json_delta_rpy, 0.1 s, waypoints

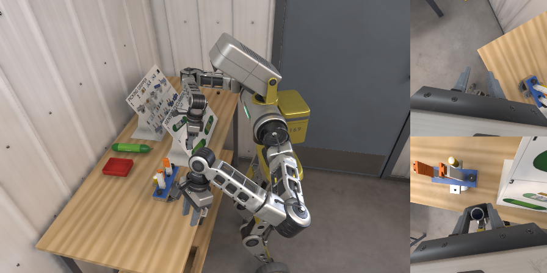R 364 -21 1042, 28 13 -95, -2 -99 -14, 37. L 384 425 1131, 28 16 -95, 46 -89 -2, 38. Base. Camera 342 964 1883, -4 -77 -63, -99 11 -7

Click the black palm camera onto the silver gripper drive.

{"right": {"position": {"x": -0.2, "y": -0.5, "z": -0.6}, "rotation": {"roll": -0.2, "pitch": -0.1, "yaw": 0.4}, "grip": 0.00}, "left": {"position": {"x": 0.1, "y": -0.3, "z": 0.3}, "rotation": {"roll": 0.0, "pitch": 0.4, "yaw": -0.3}}, "base": {"forward": 0.0, "left": 0.0, "turn_left": 0.5}}
